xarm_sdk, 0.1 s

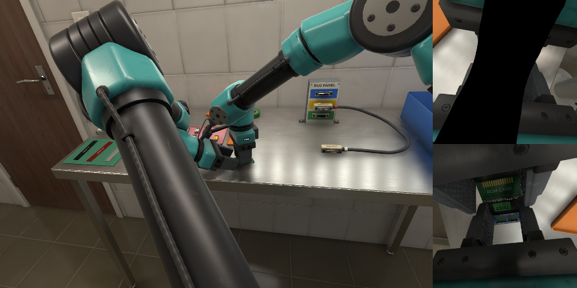R 647 131 26, 0 -1 -100, 100 9 0, 36. L 642 172 25, 8 -87 -49, -100 -9 -1, 49. Camera 29 258 473, 84 -7 -53, -14 -99 -10
right.set_servo_cartesian([647.4, 131.4, 26.2, 179.9, 0.5, 95.1])
right.set_gripper_position(326)
left.set_servo_cartesian([642.2, 171.9, 24.6, -179.3, -60.6, -85.4])
left.set_gripper_position(442)

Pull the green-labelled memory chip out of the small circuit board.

right.set_servo_cartesian([647.4, 131.4, 36.1, 179.9, 0.0, 95.2])
right.set_gripper_position(0)
left.set_servo_cartesian([642.2, 172.5, 21.8, -179.4, -60.0, -85.2])
left.set_gripper_position(357)
